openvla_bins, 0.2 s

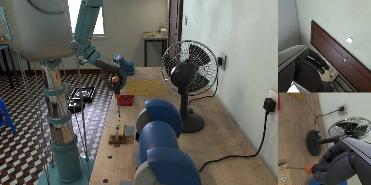R -98 -23 960, 25 97 -2, 90 -22 37, 22, tips 17 28 124, 21 65 125, 5 66 125. L -381 -389 1692, 44 33 84, -43 89 -13, 31, tips 15 -24 124, 21 -70 126, 4 -70 125. Base. Camera 577, -2 -91 -41

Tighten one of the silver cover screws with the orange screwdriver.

126 128 128 128 50 93 20 128 128 128 128 128 128 128 128 128 128 128 128 128 128 128 82 128 128 128 128 128 128 128 128 128 128 128 128
